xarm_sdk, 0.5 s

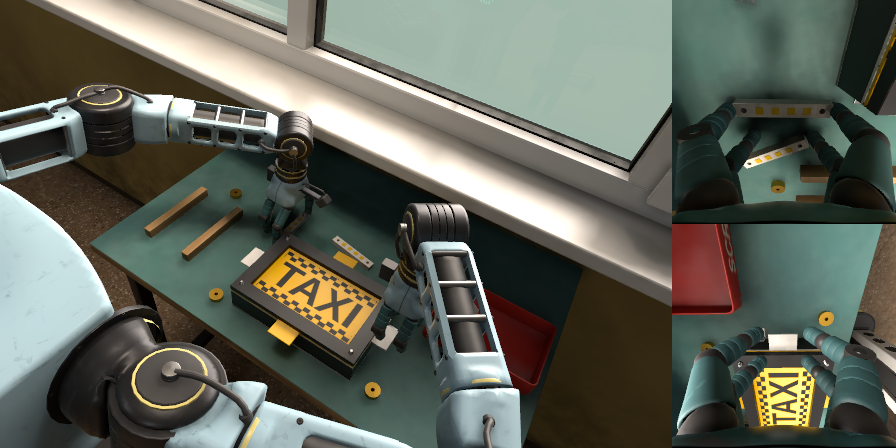R 413 -336 99, 0 0 -100, -100 -1 0, 40, tips 19 -28 131, 19 28 131, -19 28 131, -19 -28 131. L 543 -12 20, 0 6 -100, -100 -1 0, 95, tips 19 54 131, 19 -57 132, -19 -35 134, -19 35 134. Base. Camera -11 -420 731, 62 32 -72, 55 -83 10
right.set_servo_cartesian([412.5, -336.0, 98.8, 179.9, -0.2, -89.5])
right.set_gripper_position(305)
right.move_thumb(18.7, -28.4, 131.1)
right.move_index(18.6, 28.0, 130.9)
right.move_middle(-18.6, 28.2, 131.2)
right.move_ring(-18.6, -27.8, 131.3)
left.set_servo_cartesian([543.2, -11.6, 20.3, -180.0, 3.4, -89.2])
left.set_gripper_position(721)
left.move_thumb(18.9, 54.4, 131.3)
left.move_index(18.6, -56.6, 131.6)
left.move_middle(-18.6, -35.4, 133.7)
left.move_ring(-18.6, 35.3, 133.6)
base.move(0.0, 0.0, 0.0)

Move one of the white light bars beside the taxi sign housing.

right.set_servo_cartesian([412.6, -335.9, 98.6, 179.9, -0.2, -89.5])
right.set_gripper_position(308)
right.move_index(18.6, 28.8, 130.8)
right.move_middle(-18.6, 28.2, 131.1)
right.move_ring(-18.6, -27.3, 130.6)
left.set_servo_cartesian([543.9, -11.2, 17.0, -179.9, 3.4, -89.2])
left.set_gripper_position(622)
left.move_thumb(18.9, 50.6, 132.3)
left.move_index(18.6, -49.0, 133.2)
left.move_middle(-18.6, -49.1, 132.9)
left.move_ring(-18.6, 49.0, 132.8)
base.move(0.0, -0.1, 0.0)
